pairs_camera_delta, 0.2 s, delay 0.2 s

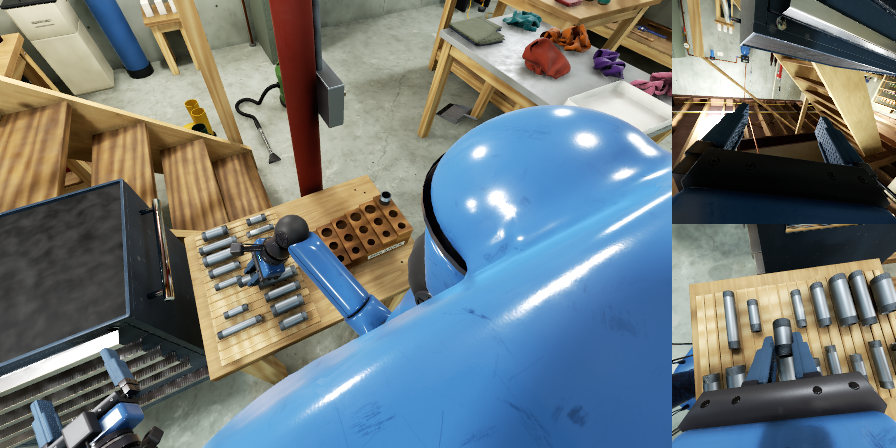R -223 140 749, -57 55 61, -39 -84 39, 25. L -427 260 466, -73 -54 42, -68 61 -40, 94. Base. Head -42 56. Camera 1611, 0 -55 -83

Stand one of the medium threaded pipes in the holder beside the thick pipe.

R: position x=+109 y=-60 z=+3 rotation rx=+17.3 ry=+14.0 rz=-2.2 grip=-10 | L: position x=+0 y=+0 z=+0 | base forward=+0 left=+0 turn_left=+0.0
